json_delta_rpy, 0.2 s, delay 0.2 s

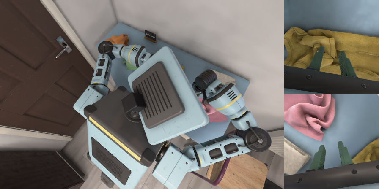R 453 -175 962, 0 0 -100, -82 58 0, 31. L 451 115 889, 0 0 -100, 100 0 0, 36. Base. Camera 66 -163 1746, 25 30 -92, 59 -80 -10

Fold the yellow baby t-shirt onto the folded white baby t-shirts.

{"left": {"position": {"x": 2.2, "y": -3.5, "z": -9.8}}}
